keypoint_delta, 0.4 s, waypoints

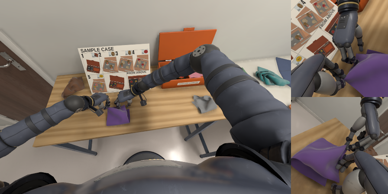R -140 650 338, -19 98 -3, -96 -19 -18, 36, tips 15 22 124, 24 73 125, 6 73 126, -10 40 66, -22 39 60. L -234 607 312, 0 100 0, -43 0 -90, 0, tips 15 -39 124, 24 -52 126, 7 -53 125, -10 -40 65, -22 -39 59. Base. Head -8 58. Camera 1526, 0 85 53, 100 0 0

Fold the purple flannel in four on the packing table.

R499506500505500501496499499t500501500i500500500m500501499r500500500l501500499 L500501500t500499500i500502499m500499500r500500499l500500500 B500500500
